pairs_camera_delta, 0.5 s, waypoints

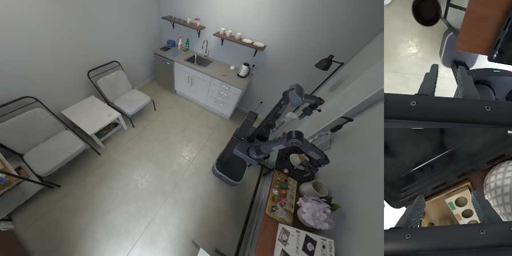R 969 388 1144, -14 67 73, 58 65 -48, 74. L 1210 -114 1432, -23 68 70, -38 60 -71, 31. Base. Camera 2167, 9 -60 -79

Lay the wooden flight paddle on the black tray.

R: position x=-74 y=+108 z=-60 rotation rx=+0.0 ry=-17.4 rz=-13.6 | L: position x=+7 y=+5 z=-6 rotation rx=-24.8 ry=-3.5 rz=+9.2 | base forward=+0 left=+0 turn_left=+0.0
